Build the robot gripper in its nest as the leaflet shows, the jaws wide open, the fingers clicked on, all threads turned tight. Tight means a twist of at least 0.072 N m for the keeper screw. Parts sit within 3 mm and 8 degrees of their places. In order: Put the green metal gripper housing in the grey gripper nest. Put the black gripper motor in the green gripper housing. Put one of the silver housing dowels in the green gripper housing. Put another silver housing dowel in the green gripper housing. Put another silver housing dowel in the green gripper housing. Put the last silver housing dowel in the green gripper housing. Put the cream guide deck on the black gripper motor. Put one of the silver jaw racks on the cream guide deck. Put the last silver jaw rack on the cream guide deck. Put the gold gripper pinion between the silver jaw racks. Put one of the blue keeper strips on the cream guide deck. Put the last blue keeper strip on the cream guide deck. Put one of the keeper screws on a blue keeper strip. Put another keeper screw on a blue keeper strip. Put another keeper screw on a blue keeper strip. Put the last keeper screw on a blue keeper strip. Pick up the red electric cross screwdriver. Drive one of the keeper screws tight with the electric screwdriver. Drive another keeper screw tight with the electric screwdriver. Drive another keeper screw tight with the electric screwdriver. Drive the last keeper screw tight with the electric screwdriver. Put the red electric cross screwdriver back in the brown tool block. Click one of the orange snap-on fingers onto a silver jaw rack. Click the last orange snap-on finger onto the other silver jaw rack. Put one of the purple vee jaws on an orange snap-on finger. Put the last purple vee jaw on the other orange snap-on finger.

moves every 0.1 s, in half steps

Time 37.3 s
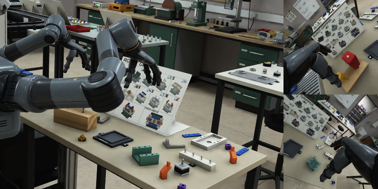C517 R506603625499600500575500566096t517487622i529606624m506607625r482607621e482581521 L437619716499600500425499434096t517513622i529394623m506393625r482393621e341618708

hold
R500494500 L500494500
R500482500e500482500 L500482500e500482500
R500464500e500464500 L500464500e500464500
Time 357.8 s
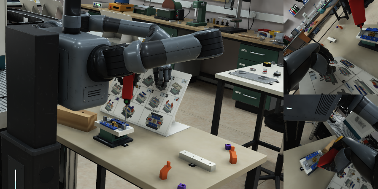C517 R495618676500600498404500530035t510518623i525568624m506572624r486543556e559558597 L529631725500600499455501589019t517471623i525436625m506436625r487459567e435571744

hold
R500508502t516543485i499484495
hold
Rt517543484
R500510502
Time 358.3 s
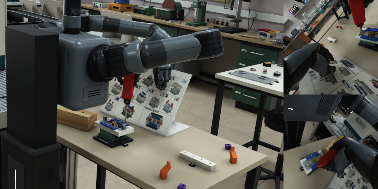C517 R494618676500600498404500529036t510518623i525568624m506572624r486543556e559558598 L529631725500600499455501589019t517471623i525436625m506436625r487459567e435571744

hold
Rt518544484
hold
hold
Rt519544484
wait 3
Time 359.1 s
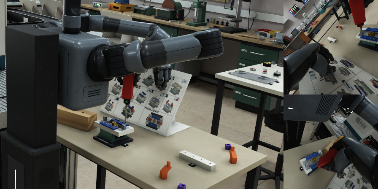C517 R494618677500600498404500528036t512518623i525568624m506572624r486543556e559558598 L529631725500600499455501589019t517471623i525436625m506436625r487459567e435571744

Rt519544483
R502512502
hold
Rt520544483
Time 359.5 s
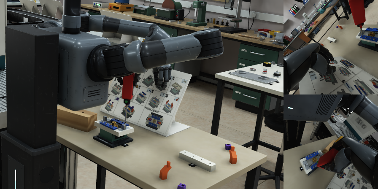C517 R494618677500600498404500528036t513518623i525568624m506572624r486543556e559558598 L529631725500600499455501589019t517471623i525436625m506436625r487459567e435571744

hold
hold
hold
hold
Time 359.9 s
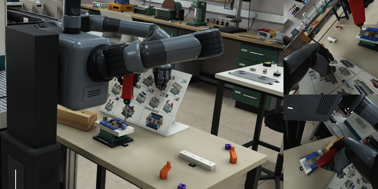C517 R494618677500600498404501528036t515518624i526569624m506571624r486543556e559558598 L529631725500600499455501589019t517471623i525436625m506436625r487459567e435571744

R502506498
R502500500500506502500
R500498500500498502500
R500496500500488502500
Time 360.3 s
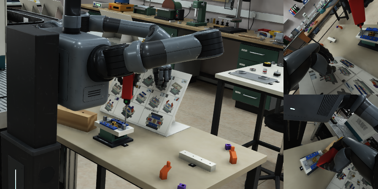C517 R495618677500600498403500523036t517518624i526570624m506571624r486543556e559559598 L529631725500600499455501589019t517471623i525436625m506436625r487459567e435571744

R500494498500486500500
R500492498500488500500i498480494m499480492
R498492498500490500500
R497492496500492502500
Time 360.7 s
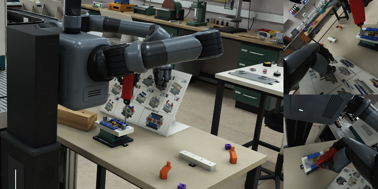C517 R495617677500600498401500511035t523519624i526571625m506570624r486543556e559560602 L529631725500600499455501589019t517471623i525436625m506436625r487459567e435571744

R499492496500492500500t509543483
R500492498500492500500
R498492498500492500500t506542483m499482492
R500492498500492500500
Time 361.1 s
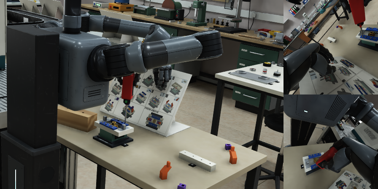C517 R495617677499600498400499502035t525519624i526572625m506569624r486543556e559560604 L529631725500600499455501589019t517471623i525436625m506436625r487459567e435570744

R500492498500492500500
R500492498500492500500t503542484i498478493
R498492498500492500500t501541484
R498492498500492498500
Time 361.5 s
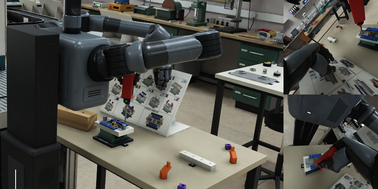C517 R495617677499600498400499496035t527519624i526572625m506568624r486543556e559561606 L529631725500600499455501589019t517471623i525436625m506436625r487459567e435570744

R500492498500494498500t499541484m500484493
R500492500
Rt499541484
hold
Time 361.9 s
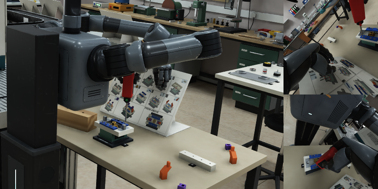C517 R495616677500600498400500494035t524519624i526572625m506569624r486543556e559560607 L529631725500600499455501589019t517471623i525436625m506436625r487459567e435571744

Rt499541484
hold
Rt499541485
R497490496500502500500
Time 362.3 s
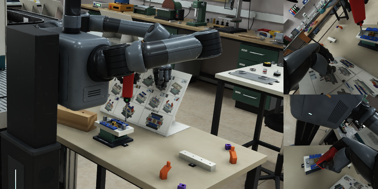C517 R495616677500600498400500494035t521519624i526572625m506570624r486543556e559560607 L529631725500600499455501589019t517471623i525436625m506436625r487459567e435571744

R492484491500506500500
R480484479500518500500
R467488465500528500500
R460490457500536500500
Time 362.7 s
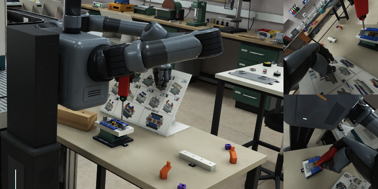C517 R490613671500600498400500509035t520519624i526572625m506570624r486543556e559558601 L529631725500600499455501589019t517471623i525436625m506436625r487459567e435571744

R457494455500538500500t501541484
R465498464500530500500
R475502476500520500500
R486506488500512500500
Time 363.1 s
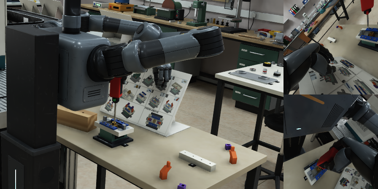C517 R483613664500600498404500529036t517520624i526571625m506571624r486543556e557556591 L529631725500600499455501589019t517471623i525436625m506436625r487459567e435571744

R493510495
hold
R500500498
R500498498
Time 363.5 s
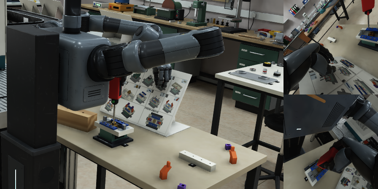C517 R483615664500600498405500530036t516520624i526571625m506572624r486543556e557556591 L529631725500600499455501589019t517471623i525436625m506436625r487459567e435571744

hold
hold
R500498500498500502500
R500500498
R500502498e498494498
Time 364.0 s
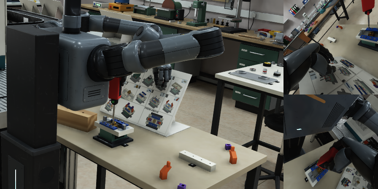C517 R483615664498600497405499530036t516520624i526571625m506572624r486543556e557556590 L529631725500600499455501589019t517471623i525436625m506436625r487459567e435571744

R500504498
hold
hold
Rt506541485i499479494m500480492
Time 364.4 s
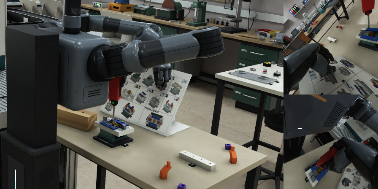C517 R482616664498600497405499530036t516520624i526571625m506572624r486543556e557556590 L529631725500600499455501589019t517471623i525436625m506436625r487459567e435571744

hold
hold
R498500500
hold
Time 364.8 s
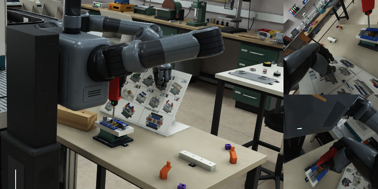C517 R482616664498600497405499530036t518520624i526572625m506571624r486543556e557556590 L529631725500600499455501589019t517471623i525436625m506436625r487459567e435571744

R500500500
R500502500
R500502500
R500502500
R500504500
hold
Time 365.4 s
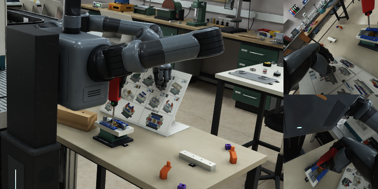C517 R482616664498600497405499530036t518520624i526572625m506571624r486543556e557556591 L529631725500600499455501589019t517471623i525436625m506436625r487459567e435571744

R500506500
R500508500
R500510500
R500512498
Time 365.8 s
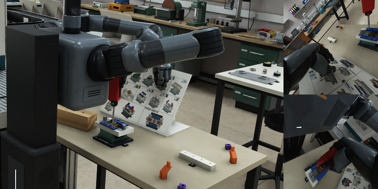C517 R482617664498600498405499530036t518520624i526572625m506571624r486543556e557556591 L529631725500600499455501589019t517471623i525436625m506436625r487459567e435571744

hold
hold
R502512500
hold
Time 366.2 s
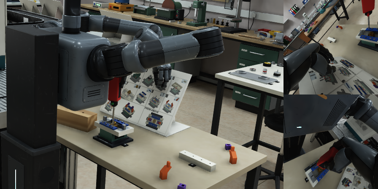C517 R482617664499600498405499530036t518520624i526572625m506571624r486543556e557556591 L529631725500600499455501589019t517471623i525436625m506436625r487459567e435571744

hold
hold
hold
hold
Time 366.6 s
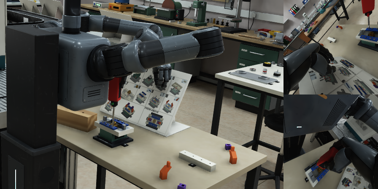C517 R482617664499600498405499530036t518520624i526572625m506571624r486543556e557556591 L529631725500600499455501589019t517471623i525436625m506436625r487459567e435571744

hold
hold
hold
hold
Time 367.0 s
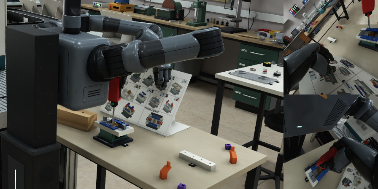C517 R482617664499600498405499530036t518520624i526572625m506571624r486543556e557556591 L529631725500600499455501589019t517471623i525436625m506436625r487459567e435571744

hold
hold
hold
Rt504541485
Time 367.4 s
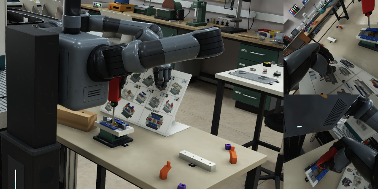C517 R482617664499600498405499530036t518520624i526572625m506571624r486543556e557556591 L529631725500600499455501589019t517471623i525436625m506436625r487459567e435571744

hold
R500508500
hold
hold
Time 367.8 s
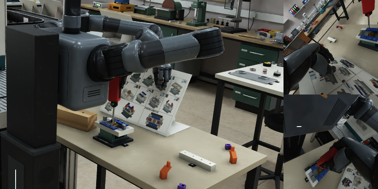C517 R482617664499600498405499530036t517520624i526571625m506571624r486543556e557556591 L529631725500600499455501589019t517471623i525436625m506436625r487459567e435571744

hold
R500508498
hold
hold
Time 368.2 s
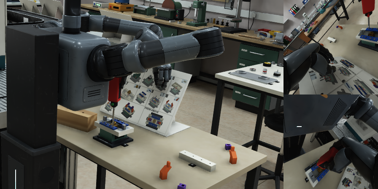C517 R482617664499600498405499530036t517520624i526571625m506571624r486543556e557556591 L529631725500600499455501589019t517471623i525436625m506436625r487459567e435571744

R502508500
hold
hold
R500508500
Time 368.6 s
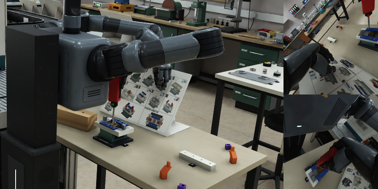C517 R482618664499600498405499530036t517520624i526571625m506571624r486543556e557556591 L529631725500600499455501589019t517471623i525436625m506436625r487459567e435571744

hold
R500508498
hold
hold
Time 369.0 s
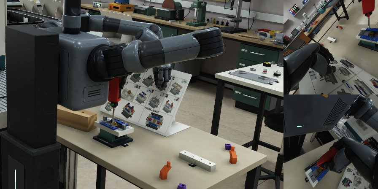C517 R482618664499600497405499530036t517520624i526571625m506571624r486543556e557556591 L529631725500600499455501589019t517471623i525436625m506436625r487459567e435571744

hold
R502508500
hold
R500508500
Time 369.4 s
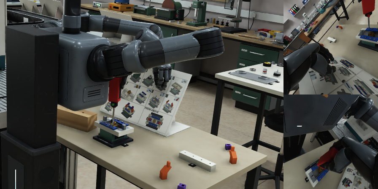C517 R482618664499600498405499530036t515520623i526571625m506572624r486543556e557556591 L529631725500600499455501589019t517471623i525436625m506436625r487459567e435571744

hold
Rt511541485i499481494
hold
R500510502t515542485
